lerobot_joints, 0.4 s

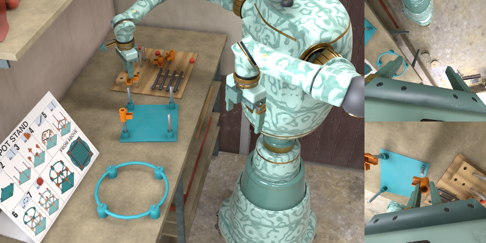R joints 94 60 -101 92 -119 94 -3, 480 -368 178, 0 0 -100, 13 -99 0, 22. L joints 147 60 -120 131 154 -107 111, 313 253 379, 0 0 -100, -23 97 0, 110. Torso joints 416. Base. Camera 807 1109 1228, -26 -71 -66, -93 37 -4
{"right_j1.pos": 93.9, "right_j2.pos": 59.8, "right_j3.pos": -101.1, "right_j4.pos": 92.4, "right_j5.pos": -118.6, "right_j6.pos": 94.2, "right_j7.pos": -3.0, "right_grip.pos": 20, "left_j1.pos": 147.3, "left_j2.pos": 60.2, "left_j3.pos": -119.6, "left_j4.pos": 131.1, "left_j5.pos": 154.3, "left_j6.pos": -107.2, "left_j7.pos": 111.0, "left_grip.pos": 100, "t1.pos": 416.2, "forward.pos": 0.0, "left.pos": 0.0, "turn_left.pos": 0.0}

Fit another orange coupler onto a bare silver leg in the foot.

{"right_j1.pos": 92.6, "right_j2.pos": 57.6, "right_j3.pos": -100.9, "right_j4.pos": 90.2, "right_j5.pos": -118.5, "right_j6.pos": 93.2, "right_j7.pos": -1.6, "right_grip.pos": 0, "left_j1.pos": 147.3, "left_j2.pos": 60.2, "left_j3.pos": -119.7, "left_j4.pos": 131.0, "left_j5.pos": 154.3, "left_j6.pos": -107.2, "left_j7.pos": 111.0, "left_grip.pos": 100, "t1.pos": 416.2, "forward.pos": 0.0, "left.pos": 0.0, "turn_left.pos": 0.0}
